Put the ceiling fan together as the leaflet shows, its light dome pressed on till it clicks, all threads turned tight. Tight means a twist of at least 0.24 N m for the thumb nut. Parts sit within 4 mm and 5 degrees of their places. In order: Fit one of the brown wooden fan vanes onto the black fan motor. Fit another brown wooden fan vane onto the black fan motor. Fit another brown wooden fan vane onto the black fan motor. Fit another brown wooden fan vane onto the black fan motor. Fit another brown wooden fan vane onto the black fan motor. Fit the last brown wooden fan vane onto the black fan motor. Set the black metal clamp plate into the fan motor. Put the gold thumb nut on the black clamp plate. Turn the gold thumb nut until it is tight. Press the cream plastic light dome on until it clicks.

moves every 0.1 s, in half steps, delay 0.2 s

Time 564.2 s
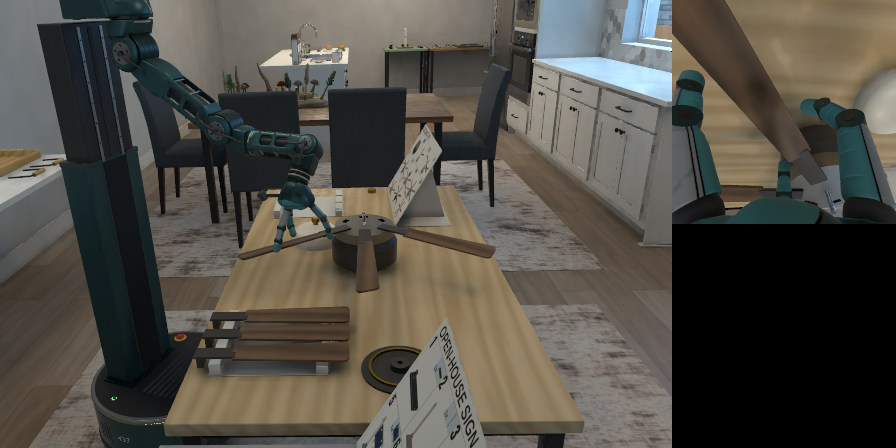C522 R466651604498600504551498586128t500403647i527516654m423544650e416583640

hold
R502502499i501500499
R503494497
R503484495
R505478493t500499500
R505478493
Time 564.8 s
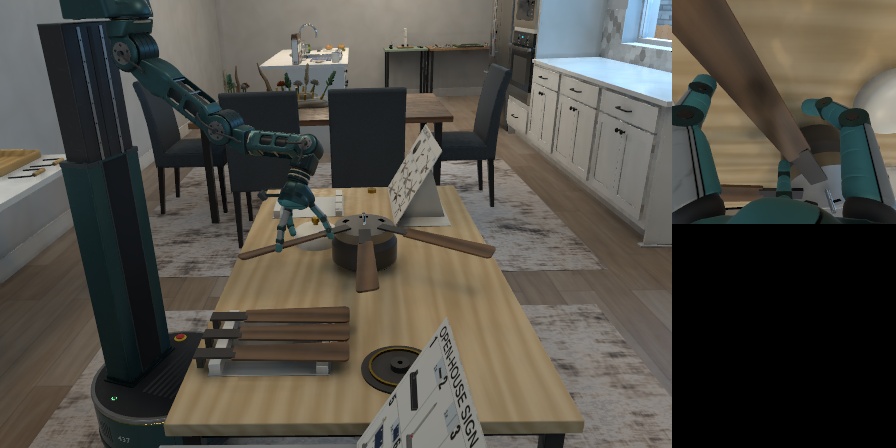C522 R467650604498600504551498586124t500411650i528516652m423545650e416583640

R503484495
R503492497
hold
hold
R500502500
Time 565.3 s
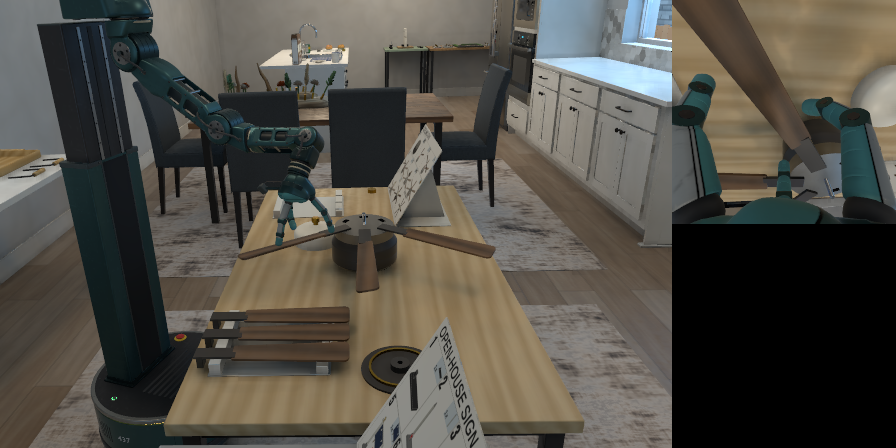C522 R467646603498600504551498586125t500410650i529516652m423545650e416582640

hold
hold
hold
R502492499e498492501
R502476499e498476501
R502460499e498464501
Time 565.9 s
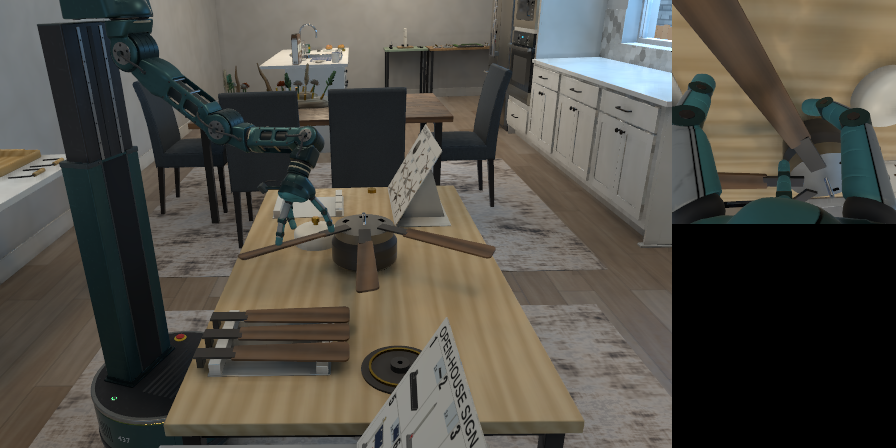C522 R467645603498600504551498586125t500410650i529516652m423545650e416582640

R500454500e498462501
R500460500e498464501
R500470500500500500500e498464501
R500484500e500464500
hold
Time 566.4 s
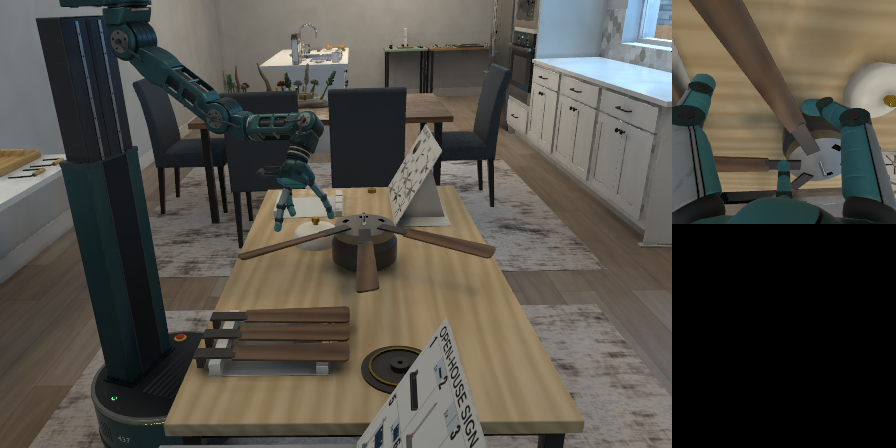C522 R467635603498600504551498586125t500410650i529516652m423545650e416574640

hold
hold
R503500500
hold
B501500497
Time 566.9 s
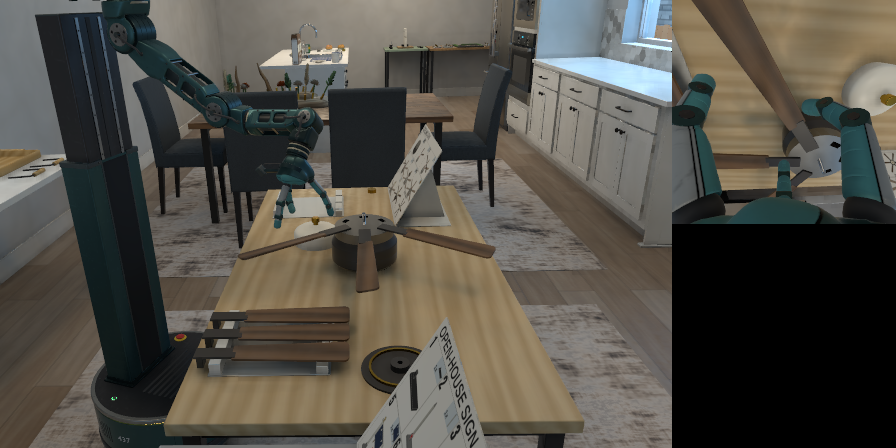C522 R467633603498600504551498586125t500410650i529516652m423545650e416570640

B503500491
B506500481
B509500471
R502504496 B512500462
B515499454
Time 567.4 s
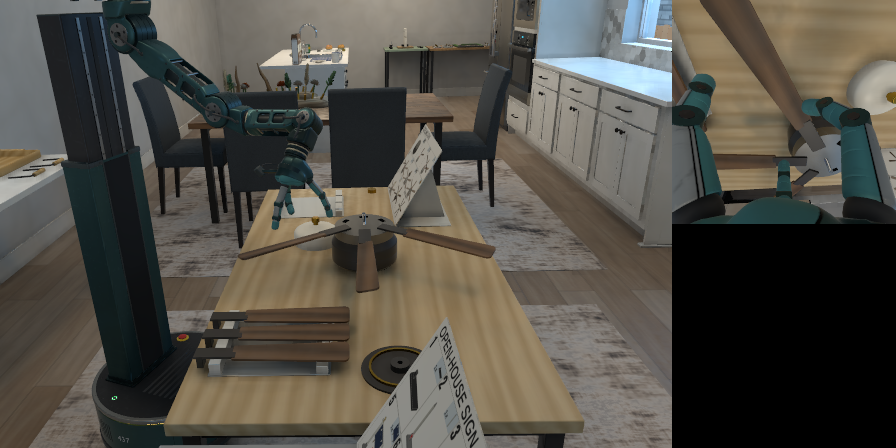C522 R466633598499600504554498584125t500410650i529516652m423545650e416570637

R499504496 B517499447
B519499440
B521499435
B523498428
B524498423
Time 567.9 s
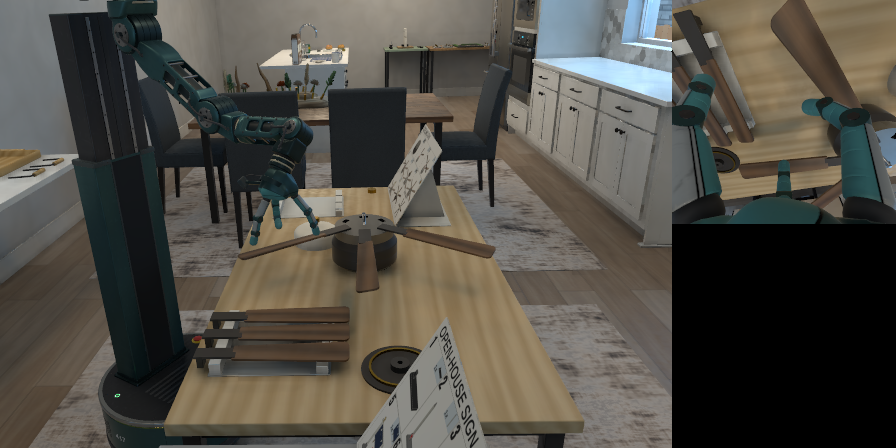C522 R458633570499600504569498573125t500410650i529516652m423545650e416570620

B525498420
R500502497 B527498419
B527498417
R499502498 B527498415
B527498415
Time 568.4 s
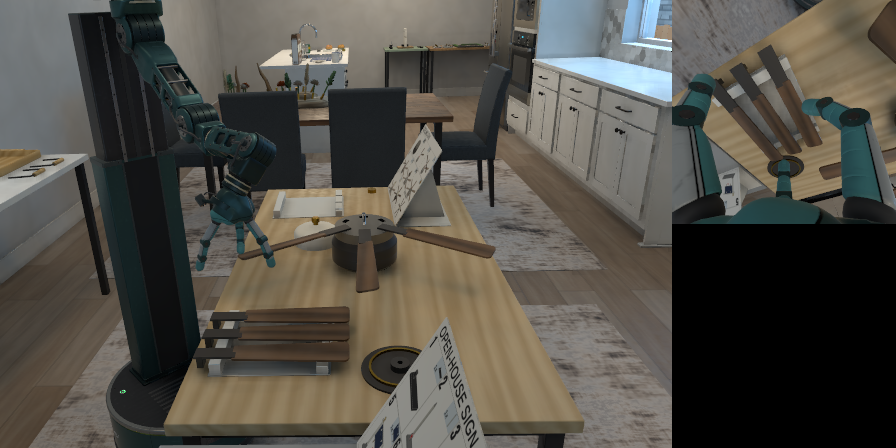C522 R436633533500600504587498550125t500410650i529516652m423545650e410570593

B527498417
B526498419
B525498422
B523498427
B522498433
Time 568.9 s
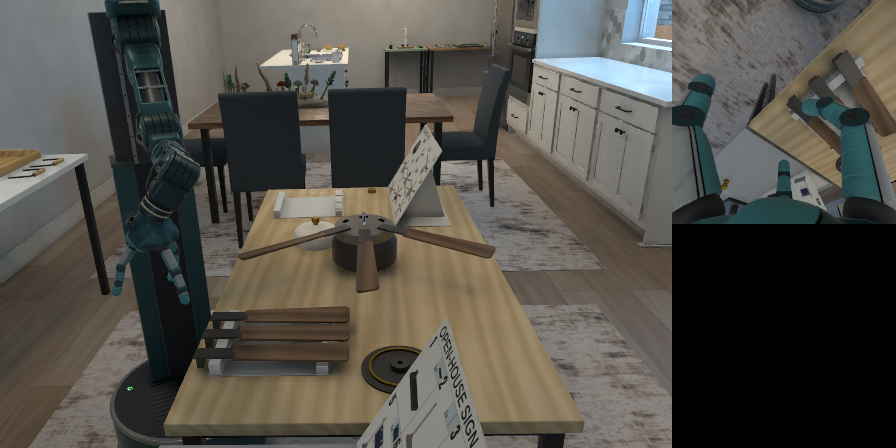C522 R401633501502600504598498521125t500410650i529516652m423545650e395570566

B520498438
R503502500 B518499446
B515499453
B513499460
B510499467
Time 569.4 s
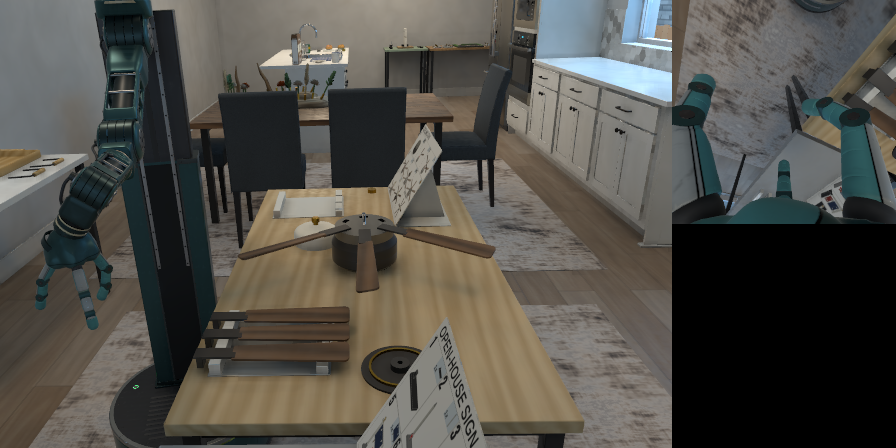C522 R370633486503600503600497499125t500410650i529516652m423545650e378570550

B507499477
R501500502 B504499487
R504500502
B502499504
B504499511
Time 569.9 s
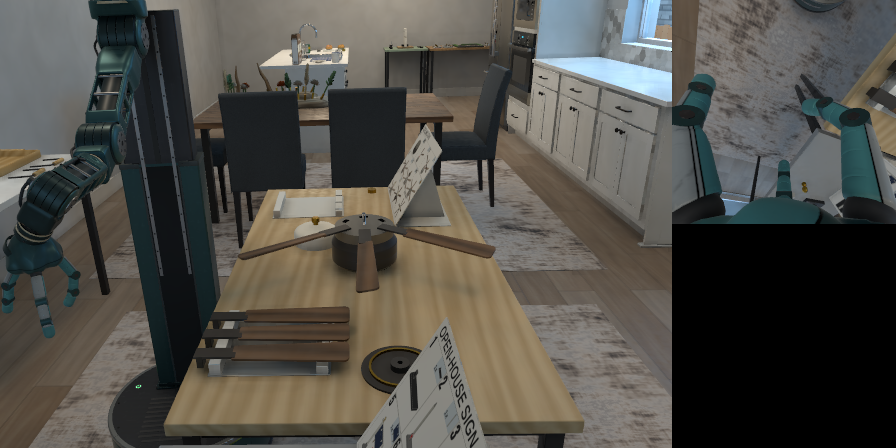C522 R358633481503600503599497490125t500410650i529516652m423545650e370570544

B507499520
B509500529
B512500537
R503504497 B515500543
B517500549
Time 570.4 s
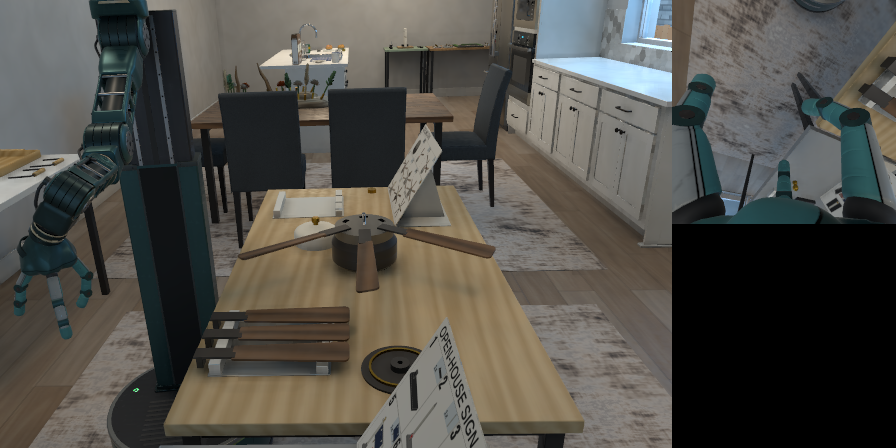C522 R367633479503600503600497496125t500410650i529516652m423545650e374570542

B519500557
B521501565
R502502499 B524501571
B525501576
B527502581
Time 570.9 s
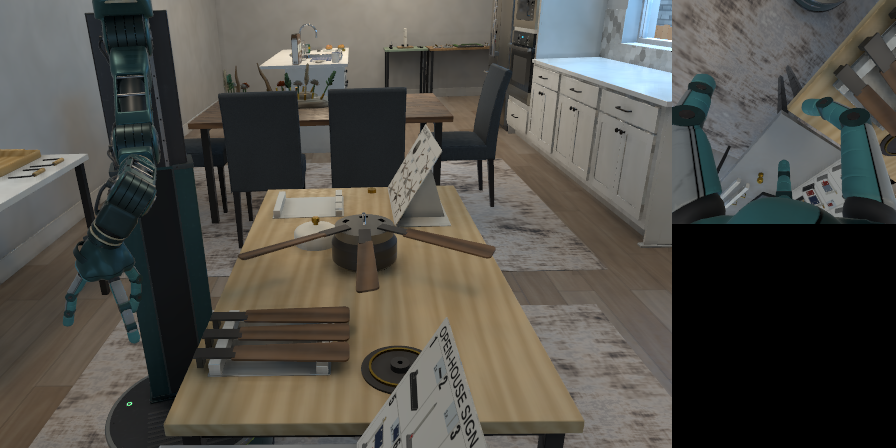C522 R398633472502600504599497514125t500410650i529516652m423545650e392570536

R503504500 B528502586
B529502588
B530503590
B531503593
R503502500 B531503593
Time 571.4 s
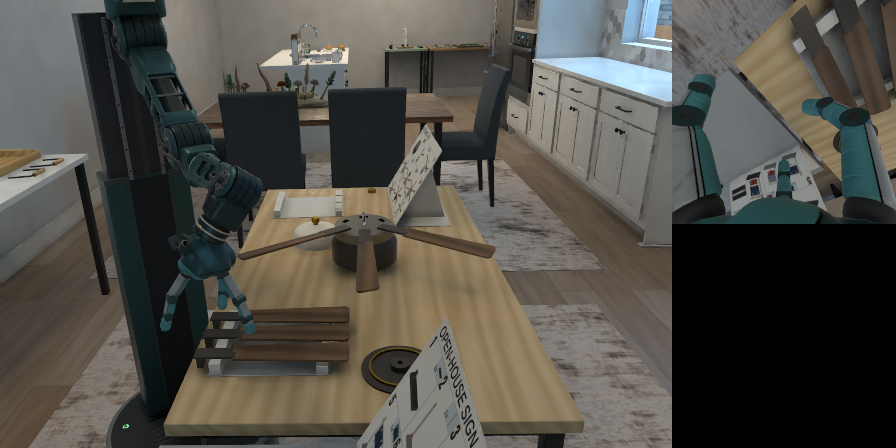C522 R444633474501600504591497541125t500410650i529516652m423545650e420570533

B532503592
B532503592
B531503591
B530503589
B529503585
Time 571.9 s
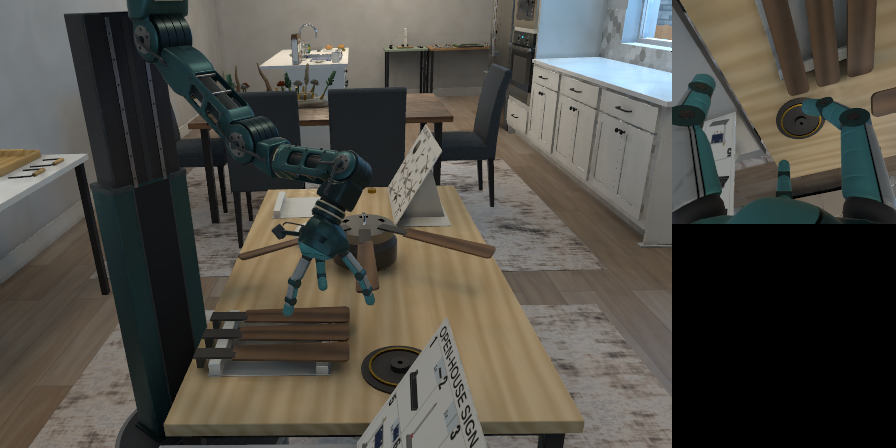C522 R489633490500600504576498565125t500410650i529516652m423545650e452570540

B529503582
B528503578
B526503572
B524503566
R499502498 B522503561
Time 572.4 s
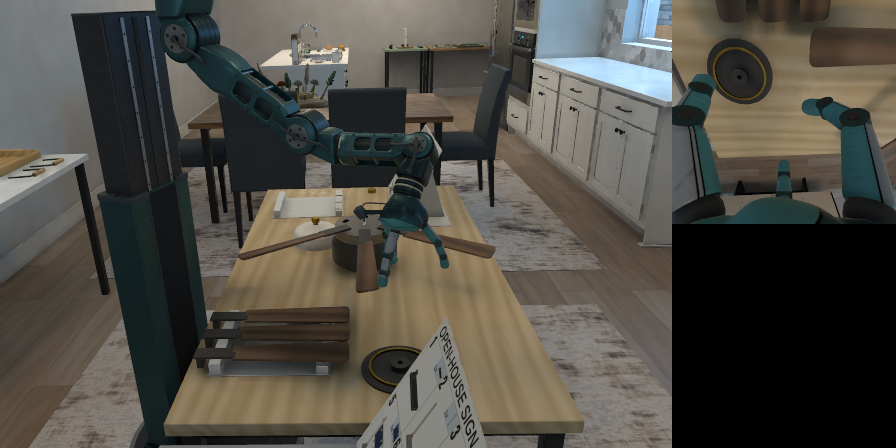C522 R533633523498600504550498587125t500410650i529516652m423545650e479569557

B520502555
B518502548
B516502542
R500502497 B513502536
B510502528
